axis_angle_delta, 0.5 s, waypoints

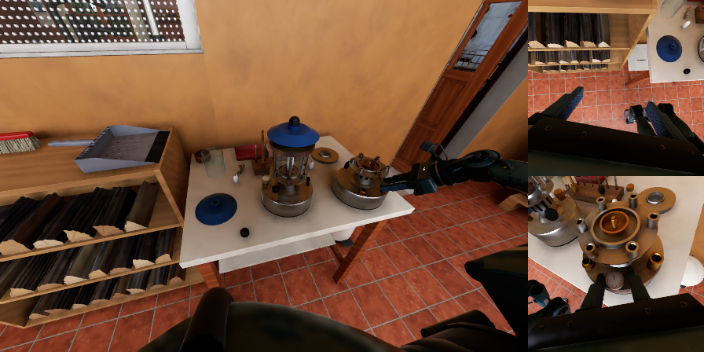R 437 -519 94, 56 43 -70, 61 -79 0, 38. L 320 379 292, 41 -11 -91, -26 -97 0, 110. Base. Camera 112 -20 494, 75 -18 -64, -23 -97 0

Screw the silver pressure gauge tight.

right position: 0.0 0.2 0.1; rotation: 0.01 -0.01 1.00 32.2
left position: 0.0 0.0 0.0
base: 0.0 0.0 0.0
